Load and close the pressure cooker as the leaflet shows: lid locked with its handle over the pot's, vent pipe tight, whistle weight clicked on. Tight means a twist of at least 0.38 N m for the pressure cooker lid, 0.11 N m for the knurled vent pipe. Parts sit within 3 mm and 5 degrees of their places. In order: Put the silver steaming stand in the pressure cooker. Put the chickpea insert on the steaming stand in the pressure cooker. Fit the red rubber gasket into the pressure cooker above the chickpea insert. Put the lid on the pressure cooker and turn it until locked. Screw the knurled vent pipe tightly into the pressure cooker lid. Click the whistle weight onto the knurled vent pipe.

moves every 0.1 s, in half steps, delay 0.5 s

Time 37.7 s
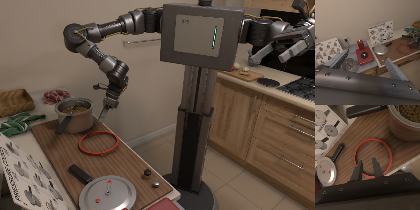C527 R438650498462586466473524593027e411555517 L576541410421551466480530593110e680537451

R533518467510464512500
R535524464508464512500
R536530460508466512500
R527536464504476509500e513532498
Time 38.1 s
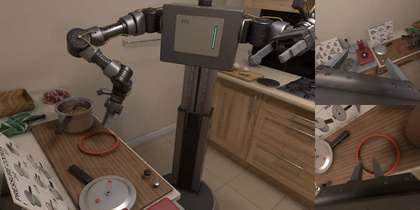C527 R444653492464586463448515584027e416559511 L576541410421551466480530593110e680537451

R517536473503486505500e504532511
R507524487
R501508494500498500500
hold
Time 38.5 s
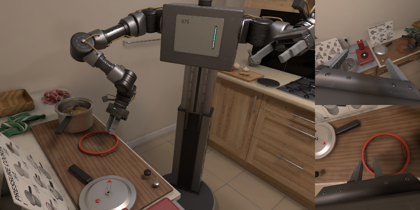C527 R451657485466585460428504569027e421562506 L577541410421551466480530593110e680537451

hold
hold
hold
R498520498e492516519
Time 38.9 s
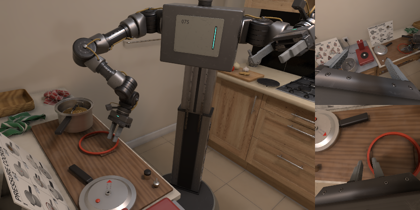C527 R454663480467585459422500562027e423567505 L576541410421551466480530593110e680538451

R497538495e488530532
R493548493e491528529
R492544490498500500500
R493536493
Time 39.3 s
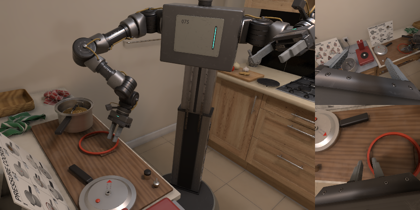C527 R454663480467585459422500562027e423567506 L577541410421551466480530593110e680538451

R497528495e500514510
R499516496
hold
hold
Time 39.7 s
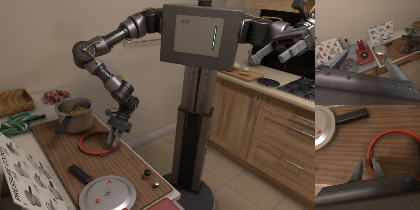C527 R453670479467585459422500563027e421572510 L576540410421551466480530593110e680538451

hold
hold
R502498500500500500473
hold
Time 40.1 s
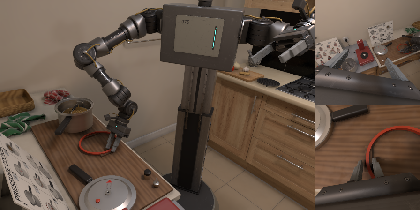C527 R452675477467585458422500563027e421574511 L577541410421551466480530593110e680538451

hold
hold
hold
hold
hold
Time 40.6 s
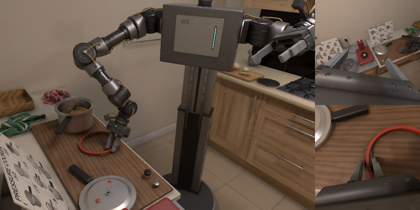C527 R452675477467585458422500562027e421574511 L576541410421551466480530593110e680538451

hold
R500490500
R500476500
R500460500
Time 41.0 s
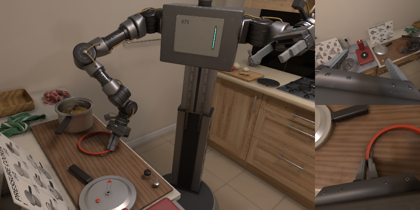C527 R452675478467585458422501563008e421574511 L576541410421551466480530593110e680538451

R498448500
R498430500
R500416500e505464472
R500414500e518442446
R498420498e529422432
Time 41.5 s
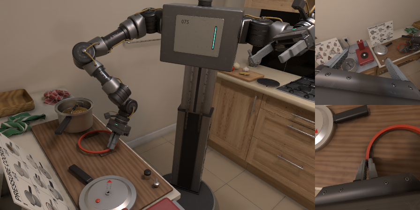C527 R452672478467585458422501562008e421573512 L576541410421551466480530593110e680538451

R498438500e530424436
R498454500e527436452
R498476502e517462473
R498490502
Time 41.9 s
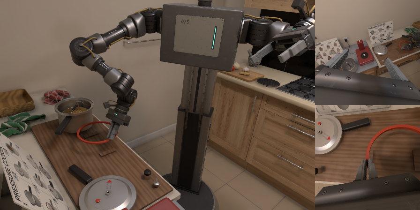C527 R452657478468585458422501562008e419568511 L576540410421551466480530593110e680538451

hold
hold
hold
R491484504500502500500e503476496
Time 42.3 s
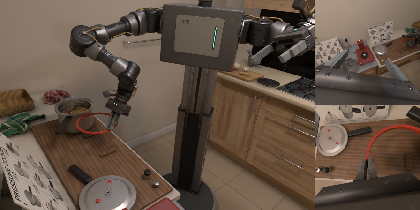C527 R452645477467584458422501562008e424554500 L577541410421551466480530593110e680538451

R479470514500506500500e499454494
R454466530500514500500e481450515
R430476546500526500500
R409490560500534500500
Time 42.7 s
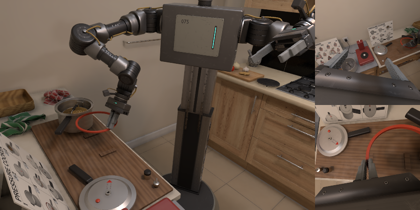C527 R452645478467585458422501563008e424552499 L576540410421551466480530593110e680538451

R396498568500540500500
R393502571500542500500
R393502571500542500500
R395502570500542500500
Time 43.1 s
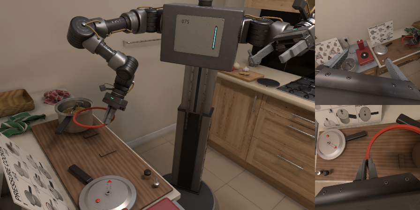C527 R448641480465584459425501566008e423545499 L577541410421551466480530593110e680538451

R397500570500540500500
R409500562498534500500e462502625
R420502556498528500500e472510619
R439502541500518500500e482516596
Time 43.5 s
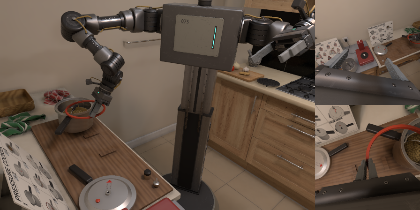C527 R426640495455585471447501585008e410542516 L576540410421551466480530593110e680537451

R456500528e488508573
R477498514
R493498505
hold
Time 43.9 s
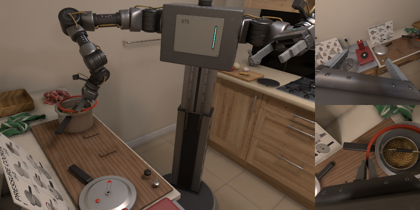C527 R406640508450585483471502596008e400542541 L577541410421551466480530593110e680538451

hold
hold
R500514502
R500526502e501524506
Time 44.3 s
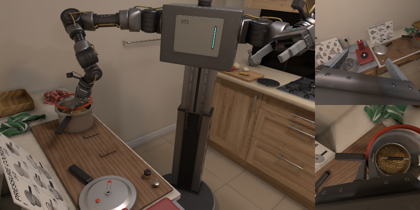C527 R399640513449585486476502597008e397543556 L576541411421551466480530593110e680538451

R502528502498502500500
R500522500
R500518500
R500516500
